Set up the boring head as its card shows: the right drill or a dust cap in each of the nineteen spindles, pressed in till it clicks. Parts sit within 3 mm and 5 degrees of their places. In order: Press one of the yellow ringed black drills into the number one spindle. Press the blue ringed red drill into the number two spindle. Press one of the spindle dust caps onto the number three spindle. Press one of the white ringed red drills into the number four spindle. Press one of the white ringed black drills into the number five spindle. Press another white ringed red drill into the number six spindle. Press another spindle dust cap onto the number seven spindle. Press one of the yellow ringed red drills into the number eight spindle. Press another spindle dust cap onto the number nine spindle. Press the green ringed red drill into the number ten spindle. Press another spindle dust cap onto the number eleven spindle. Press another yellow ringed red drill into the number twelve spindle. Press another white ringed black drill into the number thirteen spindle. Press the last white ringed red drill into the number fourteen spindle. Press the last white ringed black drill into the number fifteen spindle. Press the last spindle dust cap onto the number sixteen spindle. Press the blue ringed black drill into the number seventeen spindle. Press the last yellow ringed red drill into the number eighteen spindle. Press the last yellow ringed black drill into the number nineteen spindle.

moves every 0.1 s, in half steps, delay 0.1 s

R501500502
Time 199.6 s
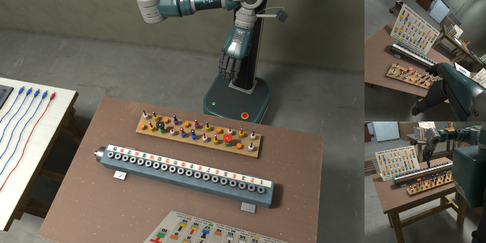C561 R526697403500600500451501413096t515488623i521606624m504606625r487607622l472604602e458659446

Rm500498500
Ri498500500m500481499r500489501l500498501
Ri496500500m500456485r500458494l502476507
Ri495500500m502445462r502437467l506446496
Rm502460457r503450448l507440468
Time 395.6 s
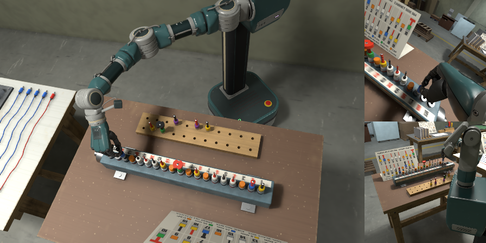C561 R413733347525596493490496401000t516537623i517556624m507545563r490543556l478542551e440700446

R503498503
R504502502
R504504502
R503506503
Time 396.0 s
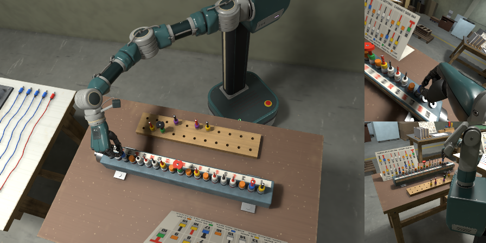C561 R413734347528596492490494401000t516537623i517556624m507545563r490543556l478542551e440701446

R503508503
R503510503
R503510503
R503510503
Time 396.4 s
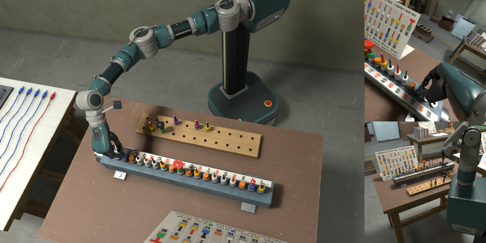C561 R413736347528596492490494401000t516537623i517556624m507545563r490543556l478542551e440701447

R503510503
R503508503
R503510503
R501498502
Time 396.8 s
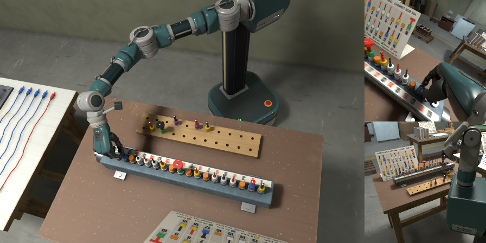C561 R413738347528595491490494401000t516537623i517556624m507545563r490543556l478542551e440701447

hold
hold
Rt505523489i504478490
hold
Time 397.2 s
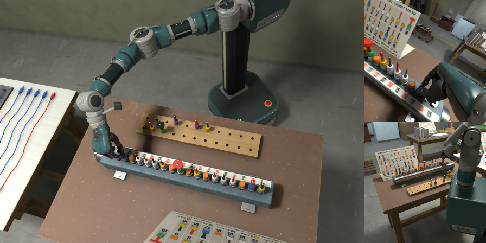C561 R413738347528596492490494401000t516537623i517556624m507545563r490543556l478542551e440701447

hold
R503500503
R503504503
R503510503t503522490
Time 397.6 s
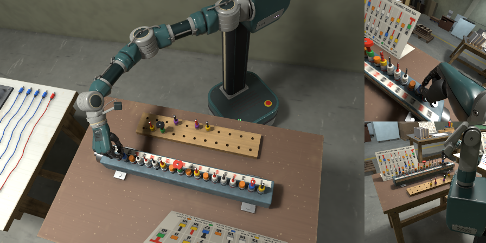C561 R413738347528596491490494401000t518538622i516556625m507545563r490543556l478542551e440701447

R503514503
R503518503
R501520502
R501524502t501521491
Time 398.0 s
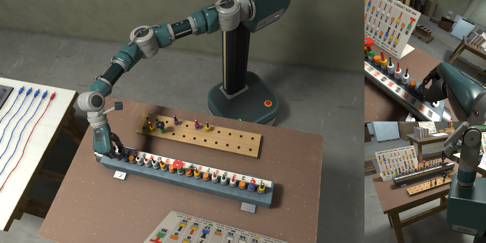C561 R413739347529595491490493401000t518539622i516557625m507545563r490543556l478542551e440702447

R503526500503500500500
R502500499500500500500t499520492i505475488
R503500500503500500500
hold
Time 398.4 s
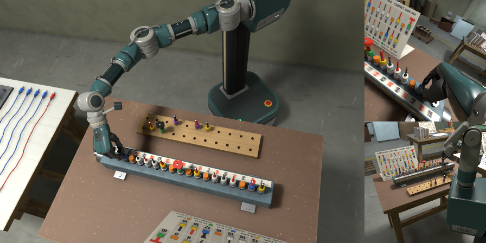C561 R413739347529595490489493401000t518537623i516556625m507545562r490543556l478542551e440702446

Rt500522490
R504502502
hold
R504502502501500502500
R504496502
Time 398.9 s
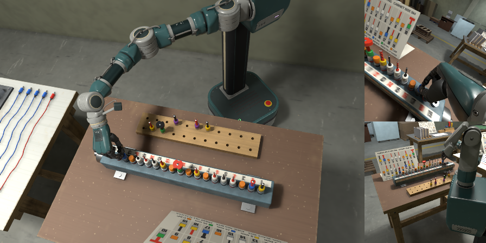C561 R413739347529595491489494401000t518538622i516556625m507545562r490543556l478542551e440702447

R504492502
R504492502
hold
hold
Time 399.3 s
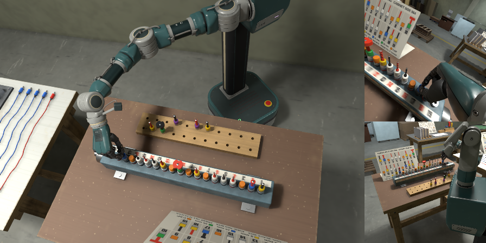C561 R413738347529595492489494401000t518537623i516556625m507545562r490543556l478542551e440701447

Rt500513496i502487495
R504496502t500501500i500499500
Rt500499500i500501500
R503494503t500499500i500501500
R503494503t501499499i500501499
R503490503t501498499i500502499
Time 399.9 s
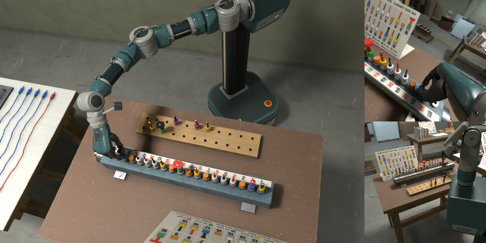C561 R413738347529595491489494401002t517535623i516558625m507545562r490543556l478542551e440701447

R503470503t499492500i499509500m500500502r500499502l500499501
R503446503t498492501m500499507r500498506l501498505
R504420505m500499505r500499505l500499504
R509412511t498497501m500497505r500499503l500499503
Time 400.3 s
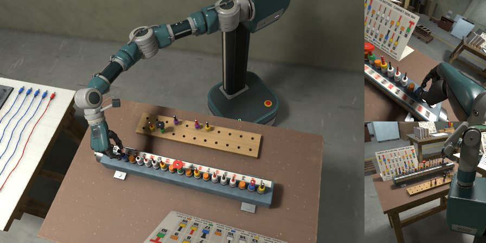C561 R413729347528595491489494401013t517528623i515567625m507544567r490541560l478540554e441700445

R524448537501500502500i500501500m499498504r500500502l501498503
R541496568504500502500
R547530584504500502500m500500502r500500502l501499503
R550546584504500502500m500501502r500500502
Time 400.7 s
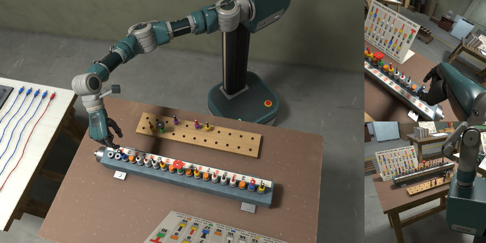C561 R418721354527596493489495401014t515526624i515568625m506542571r490541562l479538557e438699454

R553556581504500502500r500500502
R553558579504500502500r500500502l500501501
R550560578504500502500m500501501
R547562575504498502500m500501501e509518577
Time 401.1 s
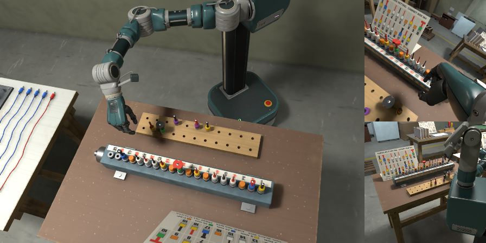C561 R428732372525597495489498401015t515526624i515569625m506542573r490541565l479538559e436700477

R539556559m500501501r500499501
R527548537
R516530518502500499500
hold
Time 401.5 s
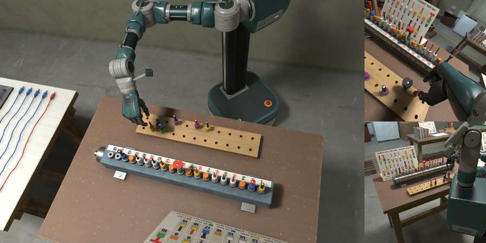C561 R435743385524597497490499401015t515526624i515569625m506543574r490540566l479539559e438703492

hold
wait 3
R502500499
hold
hold
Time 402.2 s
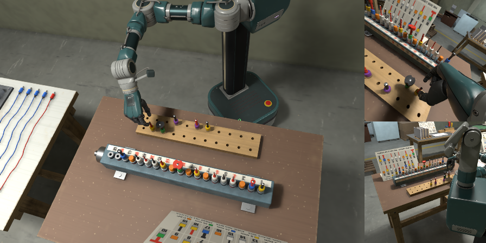C561 R435745385525597497490500401015t515526624i515569625m506543574r490540566l479539559e438704492

hold
R502516499501500502500
R502538499
R502556499
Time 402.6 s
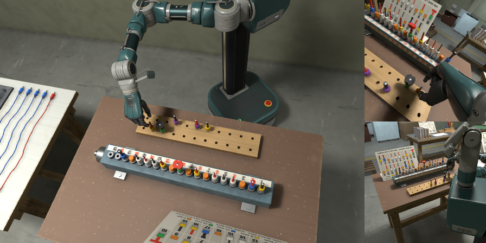C561 R435748385524597498490500401015t515526624i515569625m506543574r490540566l479539559e438704492

R502564499
R503556500
R503540500
R503520500
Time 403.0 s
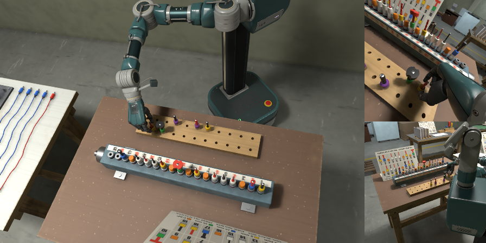C561 R435760385524597498490500401015t515526624i515569625m506543574r490540566l479539559e438707492

R503506500
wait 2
R502500499t500502500i500498500
R500502500t500504500i500496500
Ri500496500
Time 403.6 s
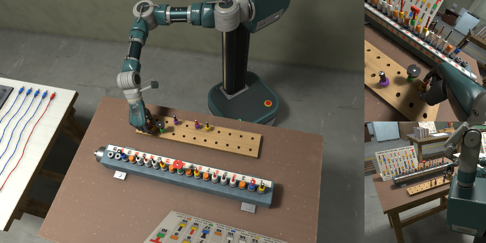C561 R435762385524597498489500401015t515526624i515568625m506543574r490540566l479539559e438708492

R503502500t500503500i500496500
Rt500503500i500496500
Ri500496500
Rt500501500
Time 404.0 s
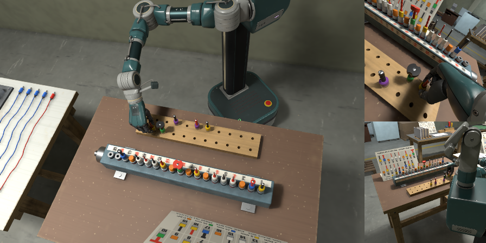C561 R435762385524597498489500401009t515530624i515564625m506543574r490540566l479539559e438708492

Rt500508498i501491497m500500499r500500499l500500499
R503494500t501519494i503481493m500500497r500500497l501500497
R503486500t503527489i505474488
R503466500m500500497r500500497l501501497e500498500
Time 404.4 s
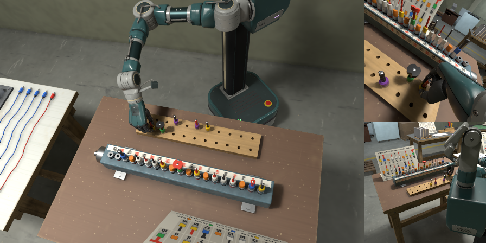C561 R435762385524597498490500401006t515532624i515561625m506544572r490540564l479539558e438708492

R502448499t504527489i505474489m500500497r500500497l501501497e499494496
R489428494m500500497e497488487
R474416485501502502500m500500497r500500497l500500498
R453422477500508500500m500500497l500500498
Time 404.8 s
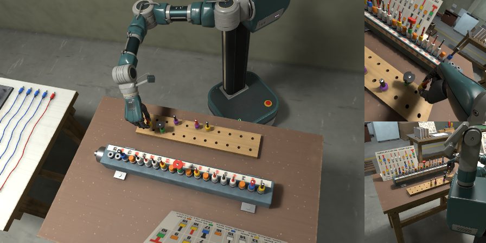C561 R433749384524597497489500401005t515533624i515561625m507544568r490540561l479540554e438706491

R437436467500514500500m500500497r500501497l500500498
R428452457500518500500
R430464447500520500500m500500497r500501498l500501499
R438478432500516500500
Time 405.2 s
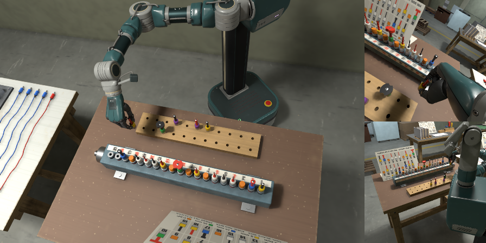C561 R419737376524597495479500402005t515533624i515561625m507544565r490541558l479540552e437701482

R449488420500510503500
R461496409500506503500m500501499r500501499l500501499
R469500410
R481508426
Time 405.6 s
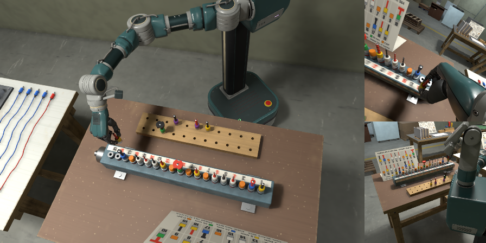C561 R409735358524597494472501404005t515533624i515561625m507544563r490541557l478541551e437699462

R488514450i505474488r499502499
R495510476
hold
hold
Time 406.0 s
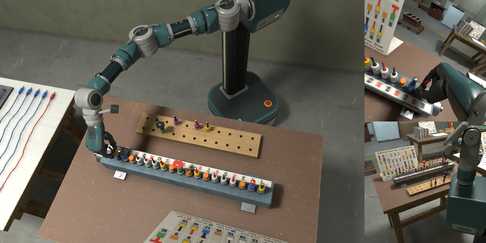C561 R406737349523597494472501404005t515533624i516561625m507545563r490543556l478542551e440700447

hold
hold
hold
R501500502
R501504502
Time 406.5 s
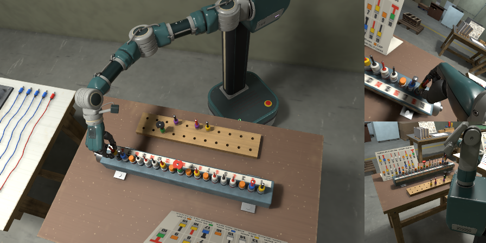C561 R406737349523597494472500404005t515533624i516561625m507545563r490543556l478542551e440700448

R501506502
R504508502
R504508502
R503510503
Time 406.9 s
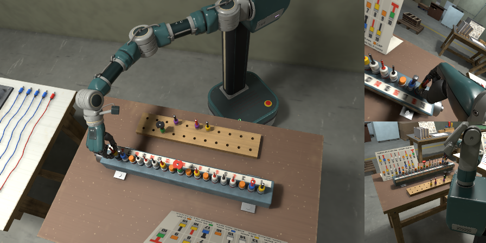C561 R406739349523597493472500404005t515533624i516561625m507545563r490543556l478542551e440700448

R503510503
R501510502
R501510502
R504510502
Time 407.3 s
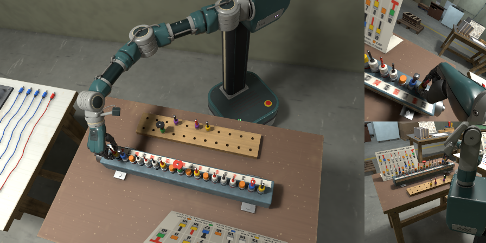C561 R406742349523597493472500404005t515533624i516561625m507545563r490543556l478542551e440701448

R504508502
R503512503
R503516500
R501520502
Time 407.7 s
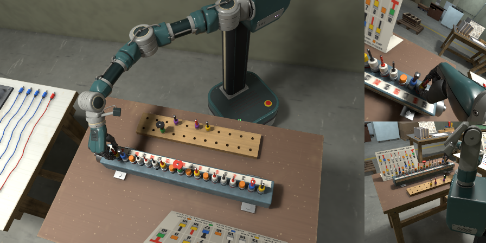C561 R406743349523597492472499404005t516533624i516561625m507545563r490543556l478542551e440701448

R503524500
R503526500
R502500499
hold
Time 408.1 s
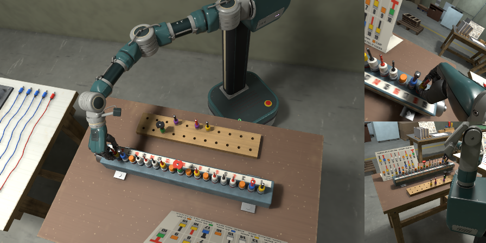C561 R406743349523597492472499404005t516532624i516560625m507545563r490543556l478542551e440701448

R503500500500500500500
hold
hold
hold
R504492502501500502500
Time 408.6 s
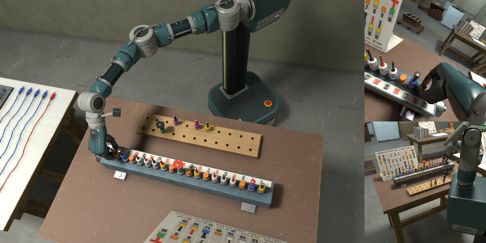C561 R406743349523597493472500404006t516531624i516559624m507545563r490543556l478542551e440701448

R504488502
R504488502
hold
hold
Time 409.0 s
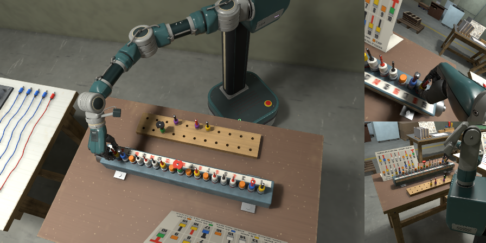C561 R406743349523597494472500404006t516531624i516560625m507545563r490543556l478542551e440701448

Rt501515496i502487496
R504492502t501500500i500499500
Rt500499500i500501500
Rt500499499i500501499
R503498503t500499499i500502499
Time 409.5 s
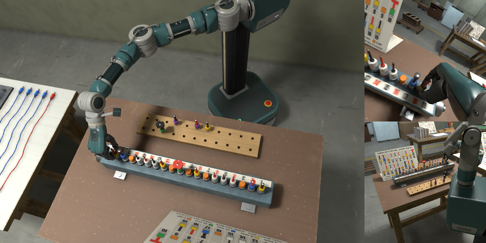C561 R406742349523597493472500404009t516529625i516561625m507545563r490543556l478542551e440701448

R503494503t500498500i500502500
R501472504t500496500i500504500
R503446503i500502500m500500501r500499501l500500501
R510424505t500498500i500502500m500499505r500498504l500498504
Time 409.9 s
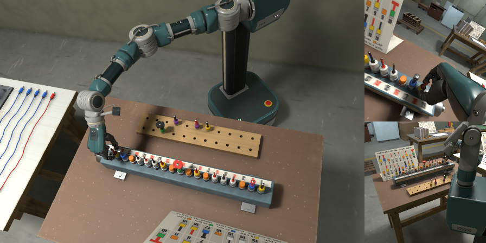C561 R406739349523597493472500404013t516527624i516564625m507545563r490543556l478542551e440700448

R525416510500498500500i500502501m500499506r500499503l500499503
R554434519500492500500m500500506r500499506l501498505
R582466530500488500500t500501500m500500502l501500503
R596494533500484500500m499500502r500500504l500500503
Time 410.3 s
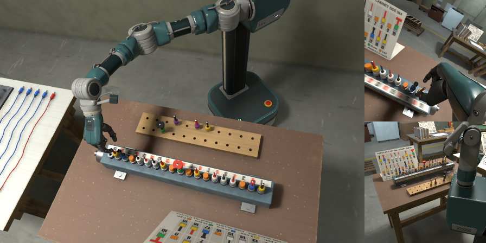C561 R411724351523597494474500403016t515525624i516567625m507544569r490541560l478540555e439698450

R600514535500482500500i499500500m499500502r500500502l500500502
R600522535500480497500r500500502
R600524532500478497500m500500502l501500501
R600524532500476497500m500500502l501500501
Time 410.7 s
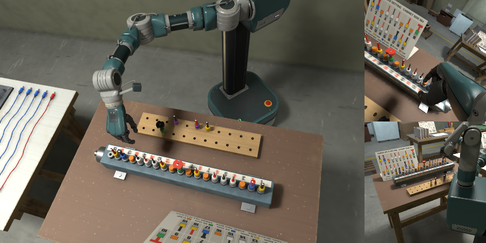C561 R432725359523597497487500401015t516526624i515568625m506544571r490541564l478540558e437698463

R600526532500476497500m500500502r500499501e498514528
R598526534500476500500m500500502e498516523
R598524534500474500500m500500502l500499501
R600524532500476497500
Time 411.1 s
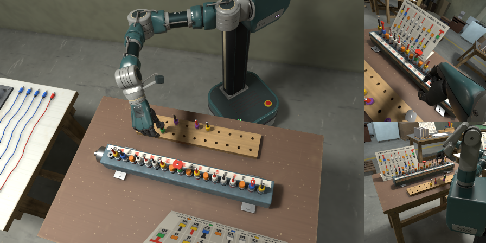C561 R455731367523597501506500400015t516526624i515568626m506543573r490540566l479540559e436700472

R600524532500478497500
R598524534500478500500
R598524534500480500500
R597526532502482499500e499506498
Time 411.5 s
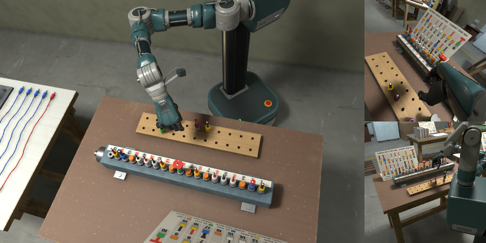C561 R473736374523597504521499402015t516526624i515568625m506543574r490540566l478539560e436700474

R590530530502484499500e499506496
R572532522499490498500e499504496
R550532518500494500500
R526518509
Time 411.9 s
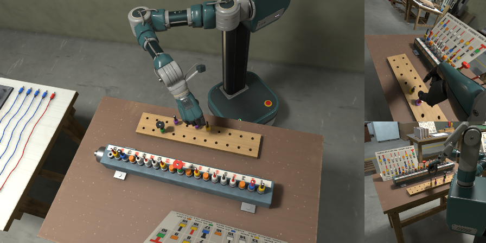C561 R491742380523597507531499405015t516526624i515568625m506543574r490540566l478539560e436701474

R510506505
hold
hold
R502518499e498514501
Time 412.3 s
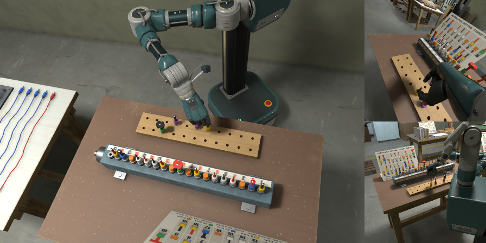C561 R494745381523597508533500405015t516526624i515568625m506543574r490540566l478539560e436701473

R500540497e499516498
R500558497
R500564500
R501558502
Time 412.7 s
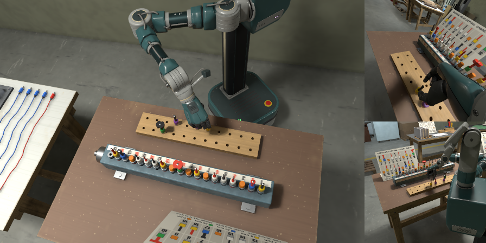C561 R494752381523597508533500405015t516526624i515568625m506543574r490540566l478539560e436702473

R503542500
R503522500500500500500
hold
R503500503
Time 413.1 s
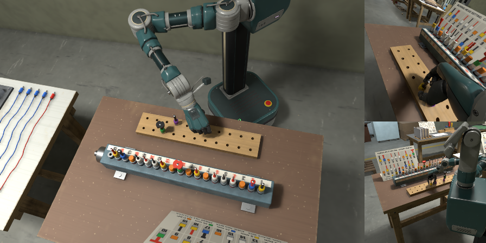C561 R494762381523597508533500405015t516526624i515568625m506543574r490540566l478539560e436702472

hold
hold
hold
R501500502t499504500i500494500
R500502500
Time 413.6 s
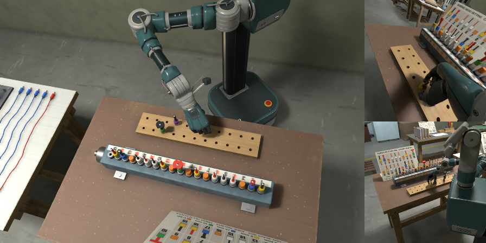C561 R494762381523597508532500405015t516526624i515568626m506543574r490540566l478539560e436702472

Ri501494500
Rt500503501i501494500
R503500503t500503501i500499500
Rt501500500i500497499
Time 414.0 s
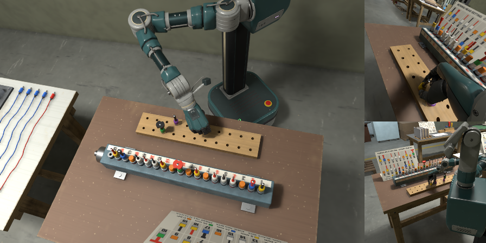C561 R494762381523597508532500405008t515529625i516562626m506543574r490540566l478539560e436702472

Rt501510496i502487495m500500498r500500499l501501499
Rt502520492i504477491m500500497r500500497l501500497
R503494500t503528489i505473488m500500497l501500497
R501484502m500500497r500500497l501500497
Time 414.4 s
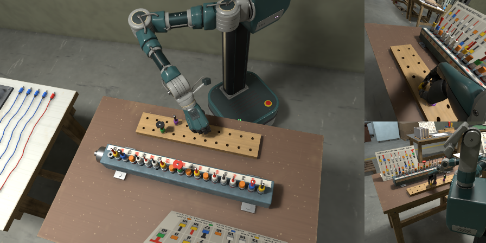C561 R494762381523597508532500405006t515531624i516559625m506544572r490540564l479539557e436702472

R501464502i505474488m500500497r500500497l501501497
R501442502m500500497e501506507
R496418501m500500497r500500497l500500498e498510507
R483406499500502500500m500500497r500501497l500500498
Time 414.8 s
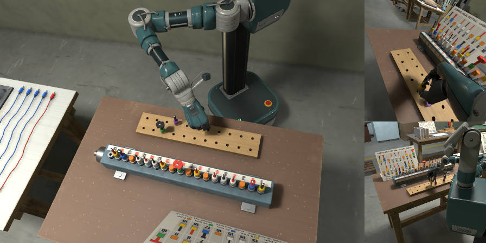C561 R494753381523597508533500405006t515531624i516559625m506544569r490540561l479540555e436702473

R451422498500506500500
R421448500500512500500m500500497r500501498l500501498
R401470499502518499500
R395482499502522499500e502508530
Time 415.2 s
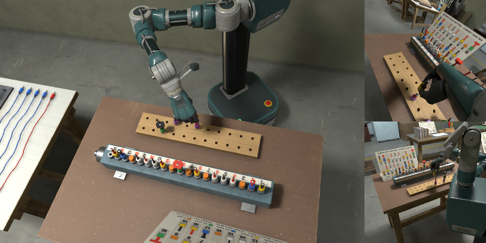C561 R481738380524597506526499404006t515531624i516559625m506544565r490541558l479540552e436702477

R395490499500524500500m500501498r500501499l500501499
R395494499500526503500
R395494499500528503500
R395492499500530500500r500501499
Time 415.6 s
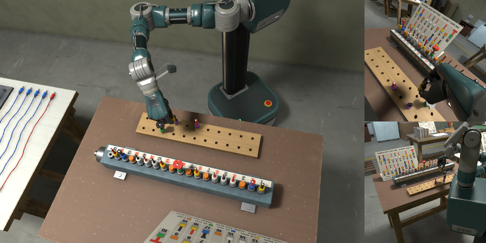C561 R458737379524597502508500400006t515531624i516559625m506545563r490542557l478541551e437703483

R395492499500530500500
R395494499501530502500e500500500
R395494499500530503500e498504489
R395492496498528501500e497502481
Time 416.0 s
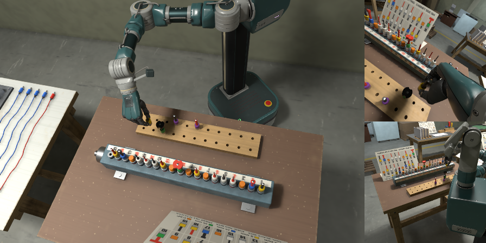C561 R432735378524597496483500401006t515531624i516559625m506545563r490542556l478541551e437702484

R397492489500526503500
R401494478501522502500
R409498460501518502500
R420498439498514501500
